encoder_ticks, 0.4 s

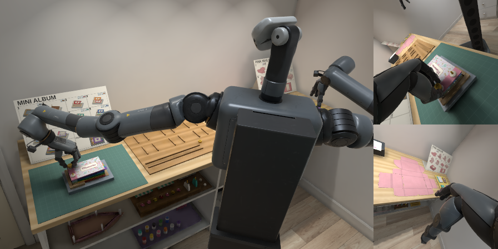R joints 27 79 -12 130 65 -82 50, 538 -281 338, 0 0 -100, 100 0 0, 96, tips 17 -13 122, 29 106 123, 6 107 125, -18 107 121. L joints -28 66 46 37 93 -109 -131, 48 738 83, 2 0 -100, -51 86 -1, 14, tips 19 -29 124, 25 -62 125, 6 -57 124, -14 -42 56. Torso joints 719. Base. Camera -700 115 847, 84 15 -52, 21 -97 7
2355,2952,1912,3525,2783,1119,2613,96,17,-13,122,29,106,123,6,107,125,-18,107,121,1725,2794,2574,2467,3103,806,560,14,19,-29,124,25,-62,125,6,-57,124,-14,-42,56,719,0,0,2048

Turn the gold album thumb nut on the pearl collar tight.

2356,2952,1911,3524,2782,1119,2613,96,17,-13,122,29,106,124,6,107,125,-18,107,121,1725,2794,2572,2467,3103,805,559,31,17,-24,123,26,-70,124,6,-71,124,-14,-41,61,719,0,0,2048
